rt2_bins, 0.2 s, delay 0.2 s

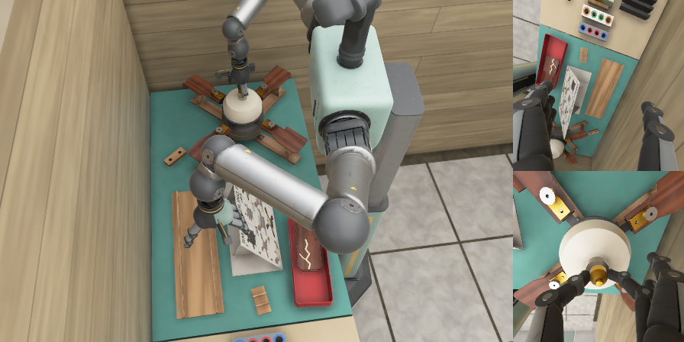R 350 -376 239, -1 -7 -100, 32 -94 7, 20, tips 0 -20 144, 23 77 145, 0 18 146, -23 80 145. L 407 381 519, 0 0 -100, 94 35 0, 126, tips 0 76 145, 23 -74 147, 0 -74 147, -23 -74 147. Base. Camera 313 895 1565, -1 -56 -83, -100 2 0

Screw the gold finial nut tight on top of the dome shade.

0 128 128 129 128 128 128 244 128 128 128 128 128 128 128 128 128 128 128 128 128 128 128 128 128 128 0 128 128 128 128 128 128 128 128 128 128 128 128 128 128 128
